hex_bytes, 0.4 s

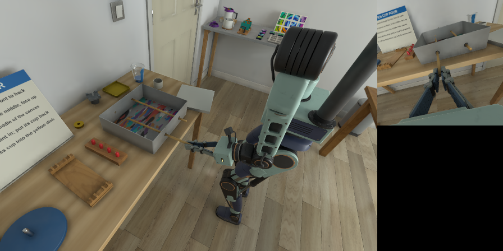R 64 599 491, -83 38 40, 44 0 90, 8. Base. Camera 641, 7 70 71, 100 -9 0

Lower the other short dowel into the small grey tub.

8A48069DC7F78257EAFFF800800800
